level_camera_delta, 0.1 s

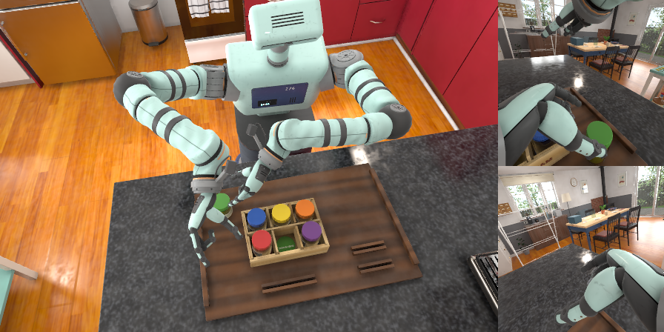R -87 613 213, 55 55 -63, -76 0 -66, 48, tips 13 -2 105, 13 80 105, 5 37 62. L -79 714 403, -74 67 4, 6 0 100, 48, tips 12 2 105, 13 -80 105, 5 -37 62. Base. Camera 856, -4 83 56, 100 5 0

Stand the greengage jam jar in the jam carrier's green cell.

R501500500500500500501t500500500i500500500m500500499 L471518495500509500501t500500500i500501500m500500500 B500500500
